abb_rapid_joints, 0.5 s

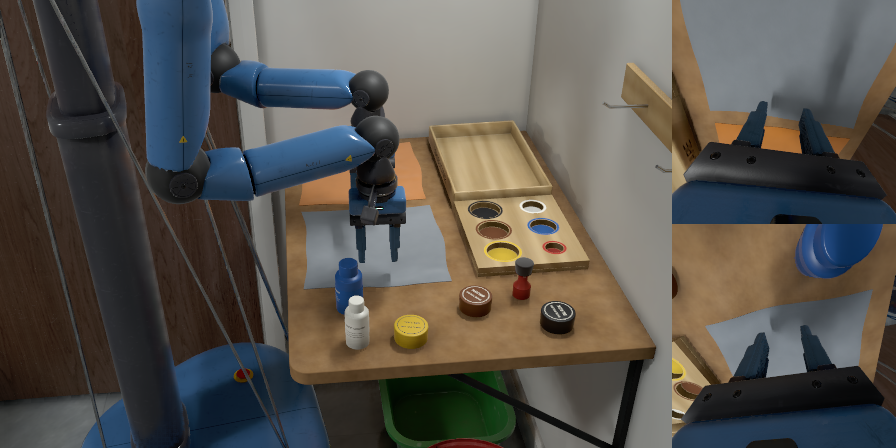R joints -6 -16 111 0 -95 -72, 334 -192 51, 0 0 -100, -98 22 0, 46. L joints -36 1 95 0 -96 114, 372 1 51, 0 0 -100, -98 22 0, 46. Torso joints 738. Base. Camera 32 -1314 862, 17 82 -54, 97 -22 -4
T_ROB_R: MoveAbsJ [-5.6,-16.0,111.1,-0.2,-95.0,-71.8], vmax, fine, tool0;
T_ROB_R: g_MoveTo 46.1;
T_ROB_L: MoveAbsJ [-36.3,0.9,94.7,0.0,-95.7,113.5], vmax, fine, tool0;
T_ROB_L: g_MoveTo 46.0;
Set_torso [737.7];
Set_base [0.0,0.0,0.0];

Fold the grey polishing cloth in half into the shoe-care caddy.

T_ROB_R: MoveAbsJ [-6.6,-16.3,107.1,-0.2,-90.7,-72.0], vmax, fine, tool0;
T_ROB_L: MoveAbsJ [-36.8,0.8,90.6,0.0,-91.4,115.5], vmax, fine, tool0;
